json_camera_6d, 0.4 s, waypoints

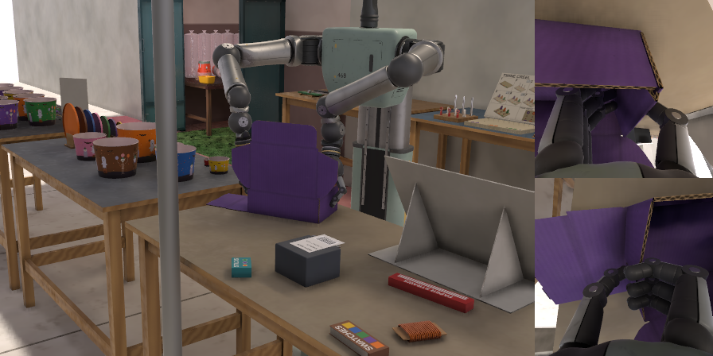R -47 46 2100, 18 97 14, 88 -9 -47, 0, tips 0 0 145, 23 10 108, 0 12 108, -23 11 108. L 185 78 2004, -11 98 -16, 91 3 -40, 20, tips 0 20 142, 23 -20 144, 0 -17 144, -23 -16 144. Base. Camera 625, 1 -97 -25
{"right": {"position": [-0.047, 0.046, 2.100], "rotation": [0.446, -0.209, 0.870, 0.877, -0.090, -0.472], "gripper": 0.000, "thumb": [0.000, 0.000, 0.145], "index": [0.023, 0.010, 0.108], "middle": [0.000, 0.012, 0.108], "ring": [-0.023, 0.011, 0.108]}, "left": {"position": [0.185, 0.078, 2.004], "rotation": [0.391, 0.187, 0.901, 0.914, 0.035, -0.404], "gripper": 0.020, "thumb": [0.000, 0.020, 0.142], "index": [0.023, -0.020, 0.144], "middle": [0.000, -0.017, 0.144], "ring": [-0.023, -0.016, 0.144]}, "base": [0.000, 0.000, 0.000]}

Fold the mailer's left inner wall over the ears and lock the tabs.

{"right": {"position": [-0.048, 0.053, 2.105], "rotation": [0.449, -0.230, 0.863, 0.876, -0.076, -0.476], "gripper": 0.000, "thumb": [0.000, 0.001, 0.144], "index": [0.023, 0.011, 0.109], "middle": [0.000, 0.012, 0.108], "ring": [-0.023, 0.012, 0.113]}, "left": {"position": [0.186, 0.092, 2.008], "rotation": [0.398, 0.151, 0.905, 0.916, -0.012, -0.400], "gripper": 0.000, "thumb": [0.000, 0.004, 0.137], "index": [0.023, -0.012, 0.144], "middle": [0.000, -0.012, 0.143], "ring": [-0.023, -0.011, 0.143]}, "base": [0.000, 0.000, 0.000]}
